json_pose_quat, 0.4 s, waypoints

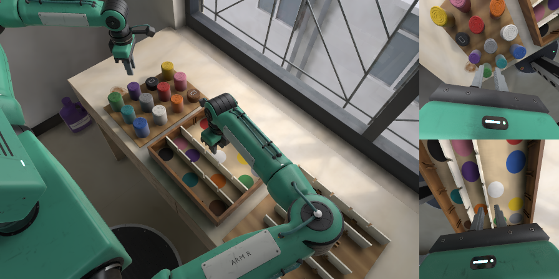R 551 -17 124, 0 0 -100, 100 -1 0, 25. L 504 378 228, 0 -1 -100, -71 -71 1, 25. Base. Camera 191 -337 935, 38 38 -85, 73 -68 2
{"right": {"position": [0.551, -0.017, 0.124], "rotation": [0.000, 0.709, 0.705, 0.001], "gripper": 0.025}, "left": {"position": [0.504, 0.378, 0.228], "rotation": [0.004, 0.924, -0.383, 0.001], "gripper": 0.025}, "base": [0.000, 0.000, 0.000]}

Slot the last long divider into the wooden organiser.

{"right": {"position": [0.605, -0.126, 0.140], "rotation": [-0.001, 0.709, 0.705, 0.000]}}
